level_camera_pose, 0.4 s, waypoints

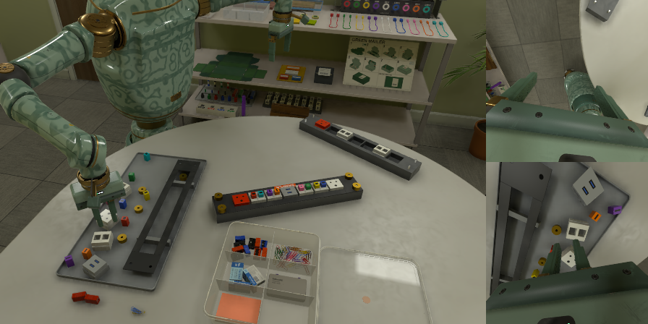R -335 685 661, 0 100 0, -87 0 -49, 24. L 143 530 1382, 0 100 0, -54 0 -84, 110. Base. Camera 763, 1 61 80, 100 -1 0
R416671415500600500413500451024 L536632595500600500446500416110 B500500500

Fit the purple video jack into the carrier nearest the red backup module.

R399674398499600500409499459024 L536632596
